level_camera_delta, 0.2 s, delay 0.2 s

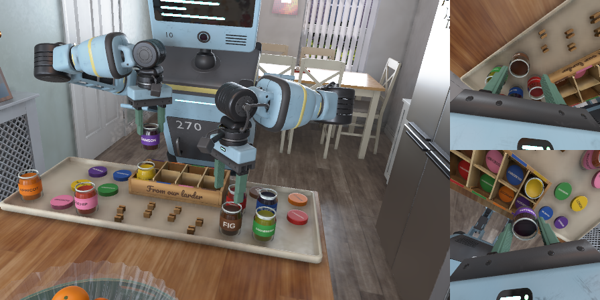R -187 342 929, -1 100 0, -83 0 -56, 51. L 36 394 699, 0 100 0, -57 0 82, 68. Base. Camera 1409, 3 39 92, 100 -7 0

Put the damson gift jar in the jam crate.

R510507499499498499489 L511508492500500500500
